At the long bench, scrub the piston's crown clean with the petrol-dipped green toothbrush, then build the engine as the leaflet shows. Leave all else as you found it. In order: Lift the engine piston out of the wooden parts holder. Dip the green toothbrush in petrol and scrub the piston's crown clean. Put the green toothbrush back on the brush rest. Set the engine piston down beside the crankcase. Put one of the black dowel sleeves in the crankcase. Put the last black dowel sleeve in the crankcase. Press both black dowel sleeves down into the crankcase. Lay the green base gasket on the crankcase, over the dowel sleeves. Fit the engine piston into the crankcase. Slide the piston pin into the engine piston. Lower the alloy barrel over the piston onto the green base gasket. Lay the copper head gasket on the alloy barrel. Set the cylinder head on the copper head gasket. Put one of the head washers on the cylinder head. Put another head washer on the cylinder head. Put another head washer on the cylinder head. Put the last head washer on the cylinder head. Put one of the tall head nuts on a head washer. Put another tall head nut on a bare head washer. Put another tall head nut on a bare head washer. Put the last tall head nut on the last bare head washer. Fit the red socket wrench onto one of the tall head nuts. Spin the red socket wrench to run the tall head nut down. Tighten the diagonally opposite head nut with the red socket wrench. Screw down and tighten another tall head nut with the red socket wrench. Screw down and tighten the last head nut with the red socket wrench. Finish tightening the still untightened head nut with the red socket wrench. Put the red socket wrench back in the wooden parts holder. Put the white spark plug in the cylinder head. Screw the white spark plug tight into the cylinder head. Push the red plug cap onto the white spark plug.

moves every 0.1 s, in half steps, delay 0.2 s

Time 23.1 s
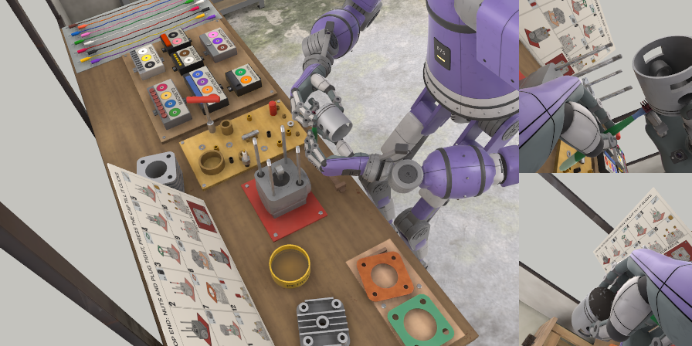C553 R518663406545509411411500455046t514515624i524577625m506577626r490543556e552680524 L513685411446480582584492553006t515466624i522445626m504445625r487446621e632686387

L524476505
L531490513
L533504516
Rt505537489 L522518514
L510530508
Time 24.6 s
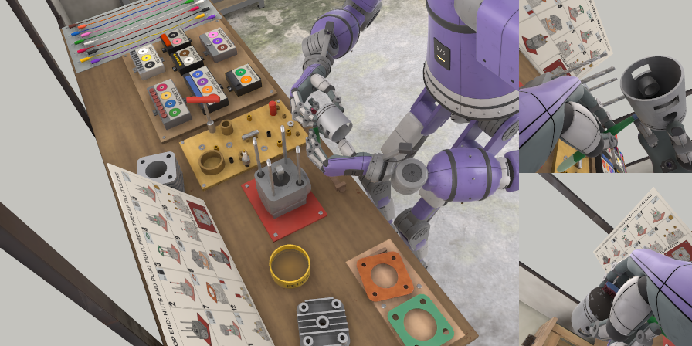C553 R518663406545509411411500455046t515515624i524577625m506577626r490543556e552680524 L515680410446480582584492553006t516466624i522445626m504446625r488447621e635684384

Rt505537489i497481496 L524518516e519496538
L511530509e505504539
L494532498e489508526
L479528489e475512507
L471510481e470512490
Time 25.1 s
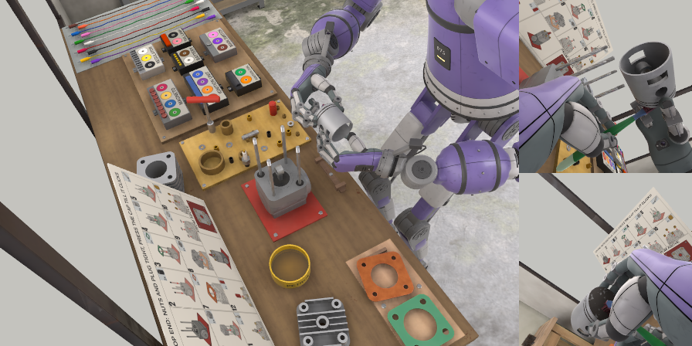C553 R518663406545509411411500455046t516515624i524577625m506577626r490543556e552680524 L520685413446480582584492553006t516466624i522445626m504446625r487446621e639684392

L470496479e473510476
L479480483e483504469
L492470488e496496468
L507468499e510490476
L522474509e524488490
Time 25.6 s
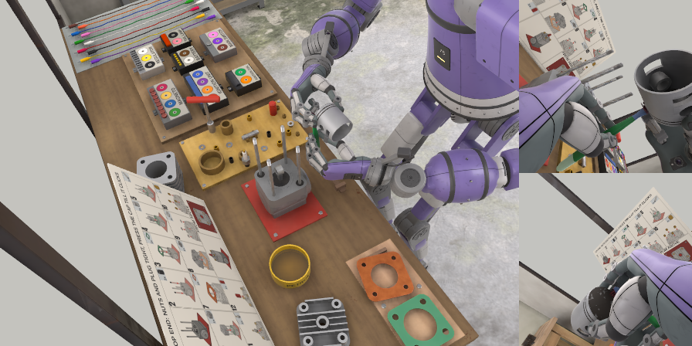C553 R518663406545509411411500455046t516515624i524577625m506577625r490543556e552680523 L514683409446480582584492553006t516466624i522445626m504446625r487446621e633685386

L530488517e530490512
L531506519t505456475i497531482e528492531
L524518516e519496538
L510530508e504502538
L494532500e489508526
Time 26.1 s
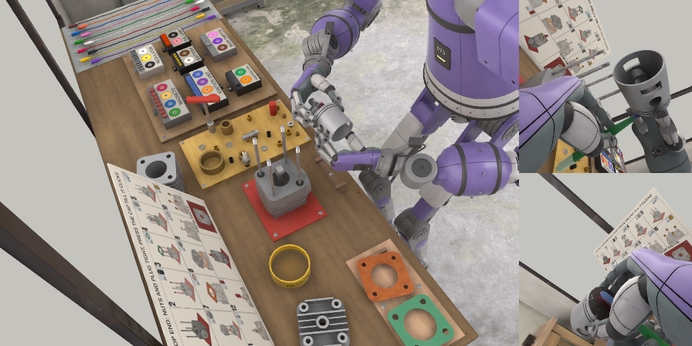C553 R518663406545509411411500455046t516515624i524577625m506577625r490543556e552680524 L520682413446480582584492553006t515466624i521445626m504446625r487446621e640683389

L480526490e477512508
L479516487e477512497
L489506491
hold
hold
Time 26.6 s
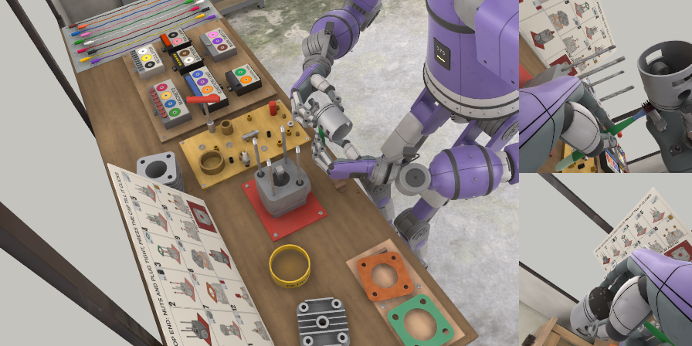C553 R518663406545509411411500455046t516515624i524577625m506577626r490543556e552681523 L517687411446480582584492553006t515466624i521445626m504445625r487446621e636685391

hold
L489494491
L477484482
L483474484
L499468493
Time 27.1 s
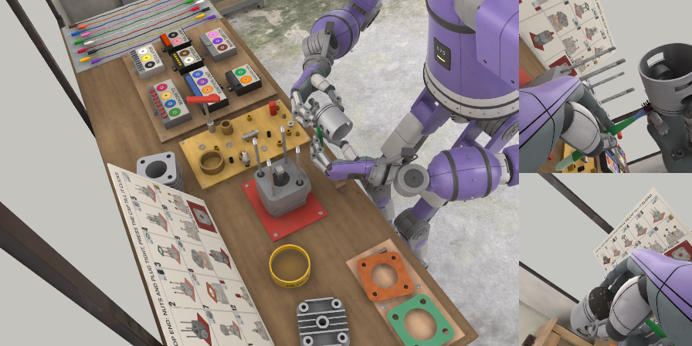C553 R518663406545509411411500455046t516515624i524577625m506577626r490543556e552681523 L514686409446480582584492553006t515466624i521445626m504445625r487446621e634685388

Rt502537489 L516470504
L527480513
L531496519
L527512518
L516524513
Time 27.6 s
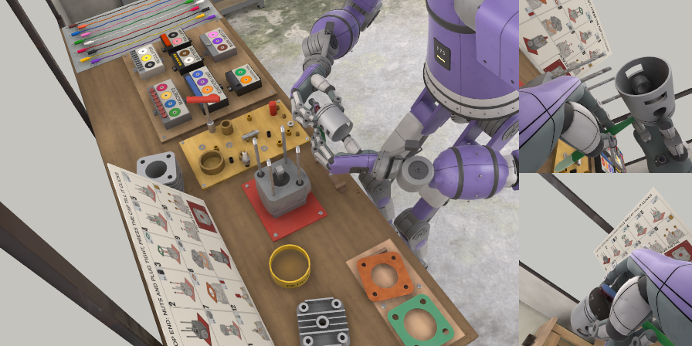C553 R518663406545509411411500455046t515515624i524577625m506577626r490543556e552680523 L518680411446480582584492553006t515466624i521445626m504445625r487446621e638683386

L504532506
L487528495
L474522485
L470504479
L473488480
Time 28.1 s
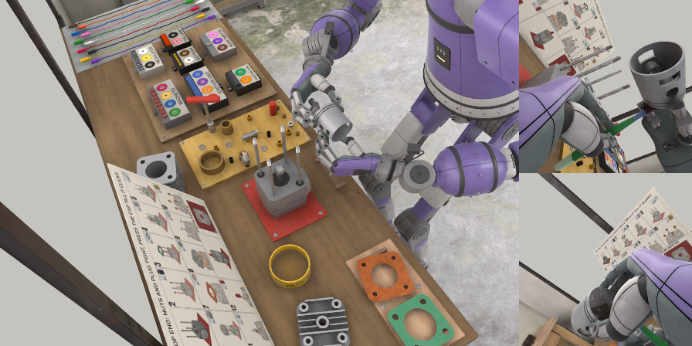C553 R518663406545509411411500455046t515515624i524577625m506577626r490543556e552681523 L518687411446480582584492553006t515466624i521445626m504445625r487446621e637685392

L485474485t505456475m501511494r501502500e489498463
L499468493e504492465
L516470504e517488481
L527480513e528488501
L531496519e530490521
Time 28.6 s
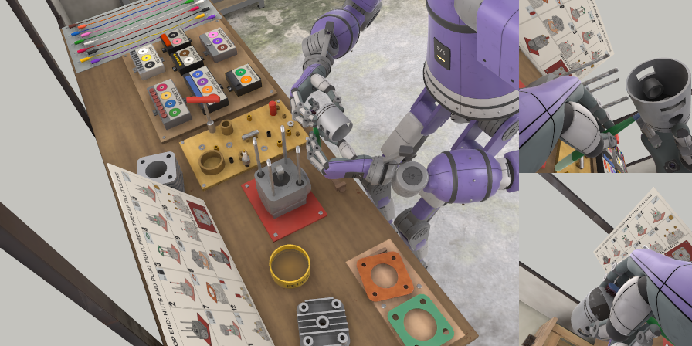C553 R518663406545509411411500455046t515515624i524577625m506577626r490543556e552680524 L515681409446480582584492553006t515466624i521444626m504445625r488446621e635684384

L529512519
L516524513r500504499
L502532505
L485528494
L475520483
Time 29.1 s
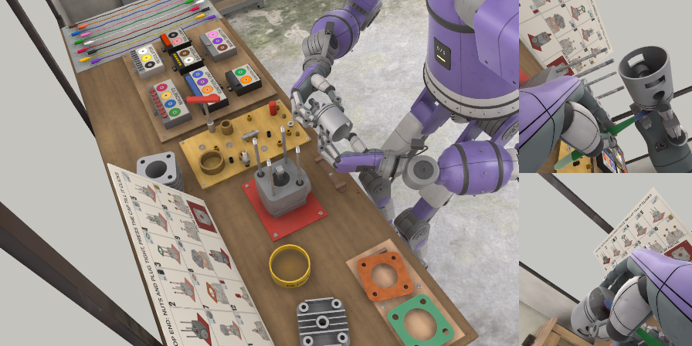C553 R518663406545509411411500455046t515515624i524577625m506577626r490543556e552680524 L520684413446480582584492553006t515466624i521445626m504445625r487446622e640683391

L470504479
L473488480
Rt505537489 L486476486
L499468493r501505498
L515470506
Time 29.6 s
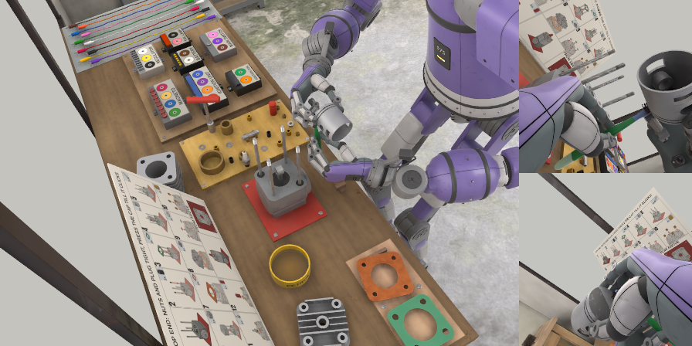C553 R518663406545509411411500455046t515515624i524577625m506577626r490543556e552680524 L514684408446480582584492553006t515466624i521445626m504445625r487446622e634685387

L526480515
L532496517
L529512519
L516526513
L503532503e496506526
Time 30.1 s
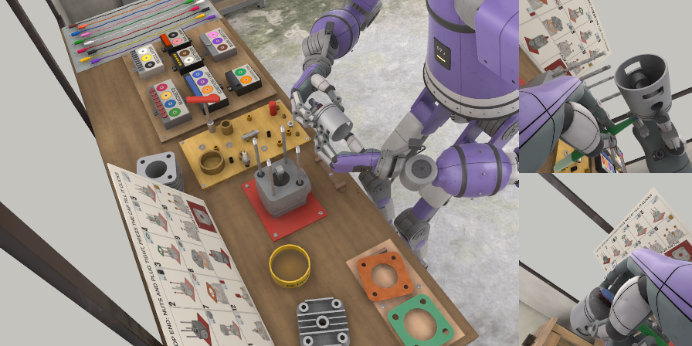C553 R518663406545509411411500455046t516515624i524577625m506577626r490543556e552680524 L520681412446480582584492553006t515466624i521445626m504445625r488447622e640682388

L486528492e481510509
L476522486e472512499
L483512489e482508497
hold
L500500500
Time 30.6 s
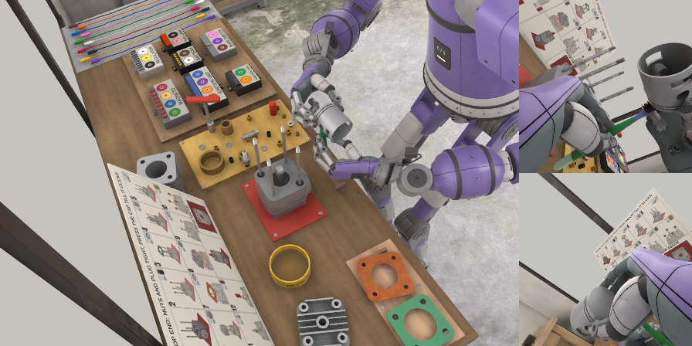C553 R518663406545509411411500455046t516515624i524577625m506577626r490543556e552680524 L517687410446480582584492553006t515466624i521445626m504445625r488446622e636685391

hold
Lt505458477m500510495
Lt504460479i498530483m500509495e498502514
Lt504462481i498529484m500508496r500504499e497504529
L499502502502500501500t504463482i498528485e495504533
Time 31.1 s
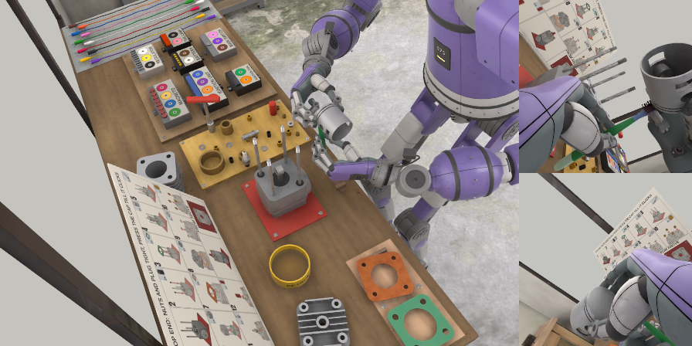C553 R518663406545509411411500455046t516515624i524577625m506577626r490543556e552680524 L517687410446480582584492553006t515466624i521445626m504445625r488447622e636685392

Rt502537489 L493510512t504464483m501507497e490506530
L488522519500500500500i498527486
L489536515498500499500t503465483r501505498
R500496500 L495540507493500497500
R495484502502502501500 L502526494480502490500
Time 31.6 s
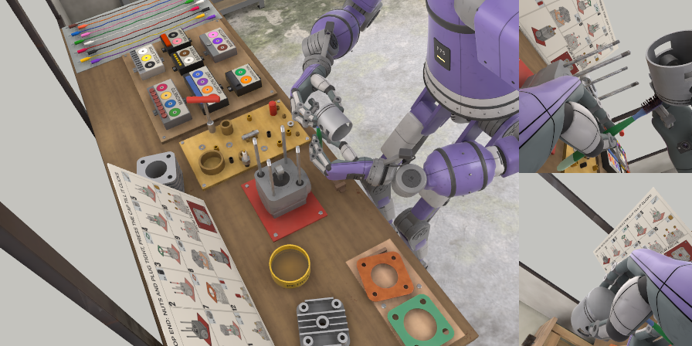C553 R518663406545509411411500455046t515515624i524577625m506577626r490543556e552680524 L515692413446480582584492553007t515466624i521445626m504445625r487446622e633686400

R485468505507502503500 L506510485470504483500t503466484i498526487
R458462507518502509500 L509500482466504482500
R432464507525504513500 L509498482466502482500
R423470507527504513500 L508496486469502485500i498526486e507470404
R424476505527504513500 L510496487472504489500e508488480
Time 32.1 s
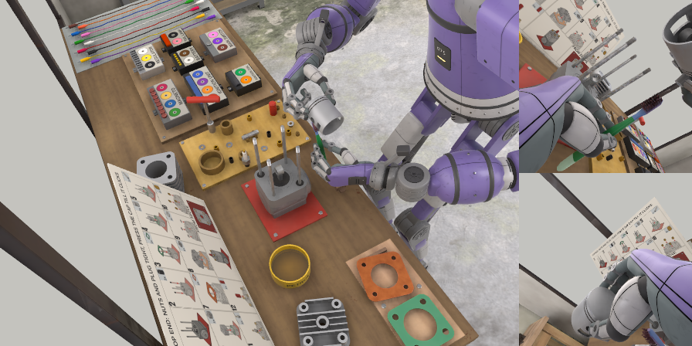C553 R510656408542521412410500457046t514515624i524577625m506577626r490543556e544681520 L517697411448509585585494553007t515466624i521445626m504445625r487446622e636682378

R424480505529506514500 L509502489473504487500e512506533
R417484507531506515500 L509506489470502483500e508510544
R410492508533506516500 L509508489466502482500
R408498507534506516500 L508510492466504484500
R409506510534506516500 L508514497466504484500
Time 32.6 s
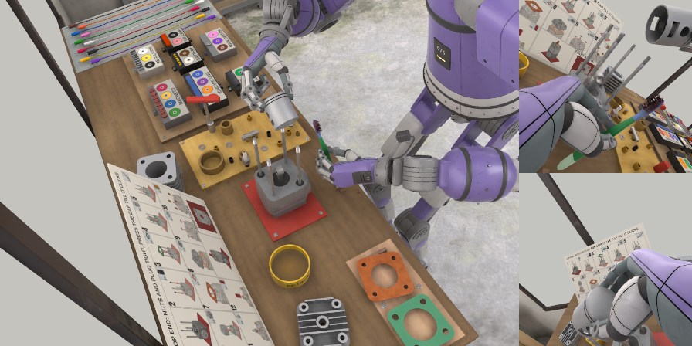C553 R487652410534550420408500461046t514515624i524577625m506577626r490543556e519672515 L520698407453539580586497552007t514467624i522445626m504445625r487446622e638682381

R410514513534506516500t505537489 L506514500466502482500
R416526515533506516500 L506514507466502482500
R421534517534506516500 L503514508466504484500
R425546519534506516500 L503514508464504483500t504466484i497524487m500506497r501506497
R434556518534506516500 L502514510466504482500
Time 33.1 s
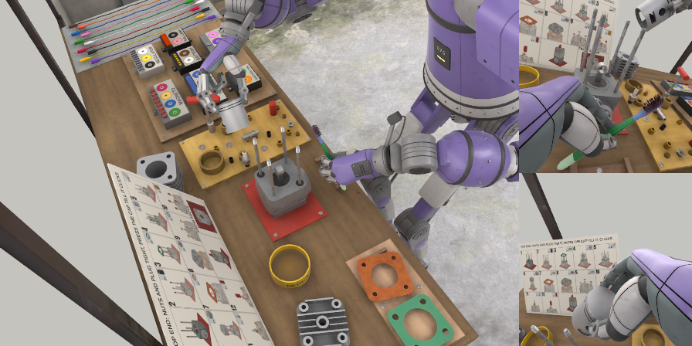C553 R463659414521577440406498465046t516515624i524577625m506577626r490543556e505661510 L522703407464568564587499550007t514467624i522445626m504445625r487446622e634685389

R444564520534506518500 L499514513466504482500
R455572520534506518500 L499516513466504482500
R465580518533506516500 L499516513466504484500e466512510
R472586515534506516500 L501516513466504484500e462510488
R480588511534506516500 L499516513466504482500e457510482
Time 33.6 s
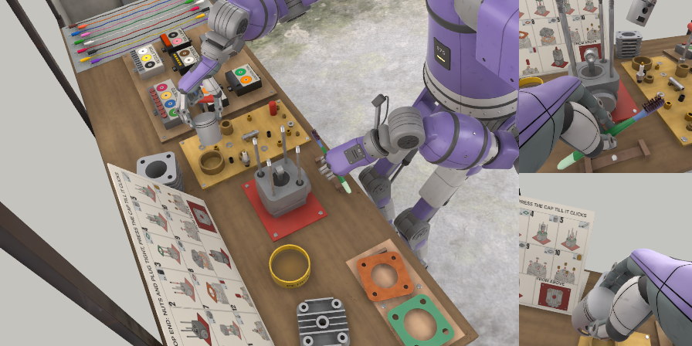C553 R448678420505594467405494469046t516515624i524577625m506577626r490543556e502660507 L522708409479590539588500547007t515467624i522446626m504445625r487446622e626689394

R489586506533506516500 L499518513466504482500e451508482
R496574505527504513500 L498518514466504482500e448506479
R499556502520504510500 L497520512466504482500e444506479
R500530500510502506500 L497516507471502486500e453504489
L500512506479502489500e470504500
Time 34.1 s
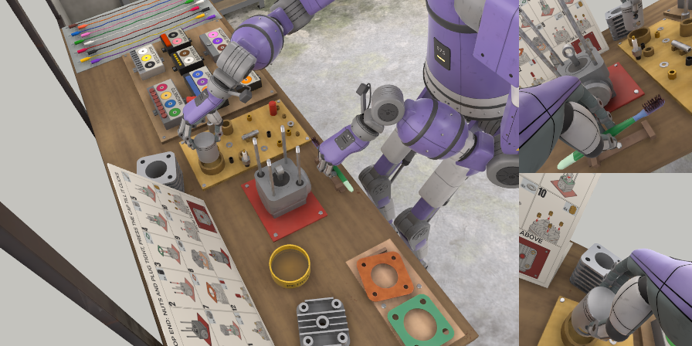C553 R444699423492599493405490471046t516515624i524577625m506577626r490543556e504664502 L523713411496600509590500544007t515467624i522446626m504445625r487446622e613691389

R500500500502500501500 L500506504488502493500
R500498500
Lm500505498r501507497
Rt502537489i498481496
L500500500
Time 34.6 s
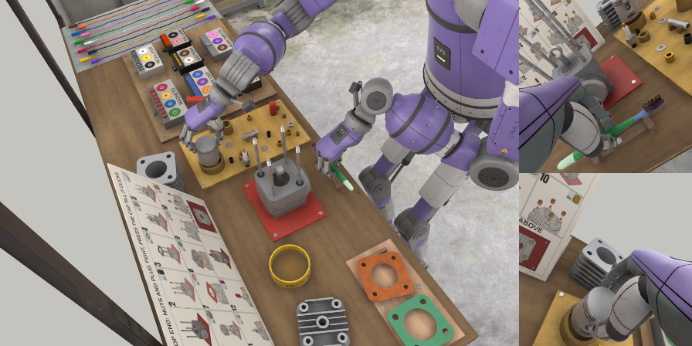C553 R444701423491599495405490471046t516515624i524577625m506577626r490543556e504665501 L523715412501600498590500543007t515467624i522446626m504445625r487446622e608691390

Lt503472489i497520490m500503499r501506497
Lt503477492i497518492m500501500r501505498
Lt502481494i498515494m501500500
Lt501483495i497512495m500499500r500504498
Lt501483495i495509496
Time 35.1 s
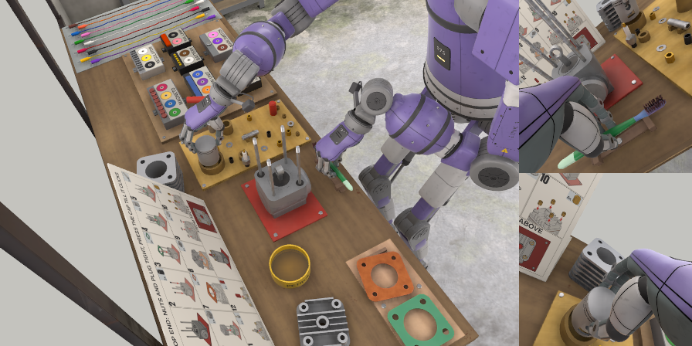C553 R444701423491599495405490471046t515515624i524577625m506577626r490543556e504665501 L523715412501600498590500543008t516469625i525447625m504445625r488446622e608691390

Lt500485496i497509497m500503499
Lt501486496i498509496r501503499
R500502500499500497500 L500504500502500501500t500487497i499509497r501502499
R499506502500500494500 L501510498507502505500t500488497m500501499
R499510502501500492500 L501514498510504506500i499508497
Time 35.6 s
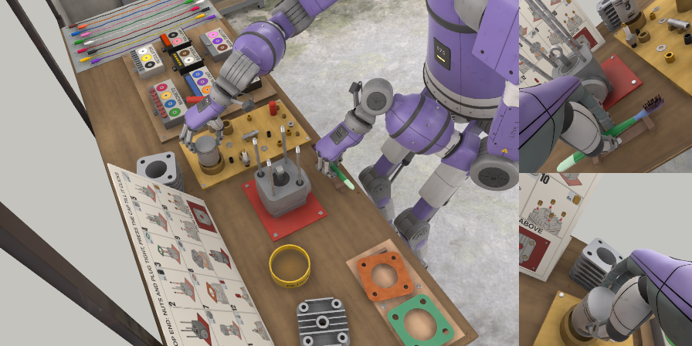C553 R444701423491599495405490471046t515515624i524577625m506577626r490543556e504665501 L523715412501600499590500543008t515469625i521446626m504446625r488447622e608691390

R499514502 L503516499513504505500r500501499
R500520500 L503516499509502504500
R500526500 L501516498503502503500
R500528500 L500512500
R500524500 Lr500501500
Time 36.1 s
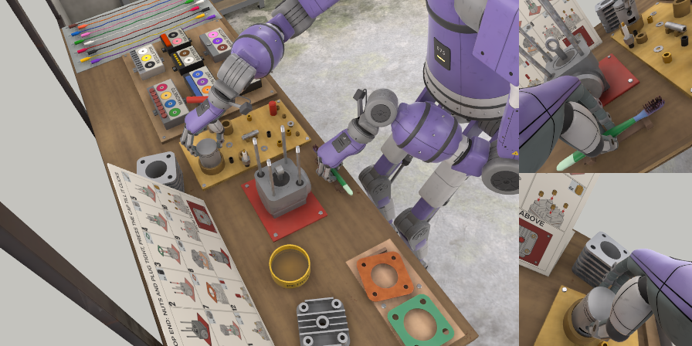C553 R444706424495600496405494471046t515515624i524577625m506577626r490543556e505666500 L523720412497600507591500540009t515469625i521446626m504445625r488447621e613690386

R500516500 Li499507497
R500506500
hold
hold
Lt500494499i500504499m500501500
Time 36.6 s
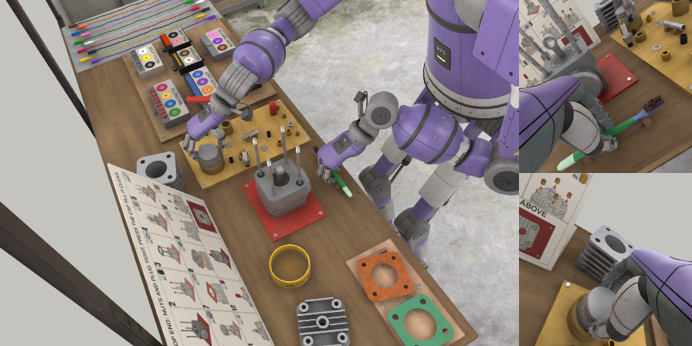C553 R444709424495600496405494471046t515515624i524577625m506577626r490543556e506667500 L523720412496600507592501540009t515468625i521445626m504445625r487446622e614690386

Lt500501500i500501500m500501500r501500500
Li500499500m500499500r500499500
Lt500502500i500499500m500498500r500498500
Lt500502500i500498500m500497500r499497500
Lt500502500i500497500m500496500r500496500
Lt500506499i500490499m500491500r500490500
